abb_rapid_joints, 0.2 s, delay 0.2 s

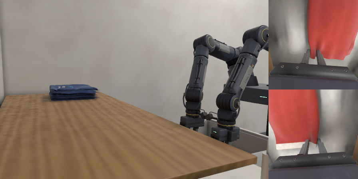R joints -11 83 -3 66 -30 37 -51, 560 -49 709, 3 0 -100, 100 -7 3, 30. L joints -14 82 -28 68 15 33 -97, 572 151 710, 3 0 -100, -100 7 -3, 23. Torso joints 569. Base. Camera 1332 757 1086, -49 -87 -12, -87 49 1
T_ROB_R: MoveAbsJ [-10.9,83.3,-3.0,65.6,-29.5,36.7,-51.1], vmax, fine, tool0;
T_ROB_R: g_MoveTo 29.6;
T_ROB_L: MoveAbsJ [-13.9,82.3,-28.4,68.2,15.0,33.1,-97.5], vmax, fine, tool0;
T_ROB_L: g_MoveTo 23.0;
Set_torso [569.1];
Set_base [0.0,0.0,0.0];

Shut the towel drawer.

T_ROB_R: MoveAbsJ [-15.4,81.5,-9.0,71.6,-32.4,25.5,-44.4], vmax, fine, tool0;
T_ROB_R: g_MoveTo 38.6;
T_ROB_L: MoveAbsJ [-14.0,79.8,-26.6,74.3,15.5,20.8,-99.1], vmax, fine, tool0;
T_ROB_L: g_MoveTo 38.3;
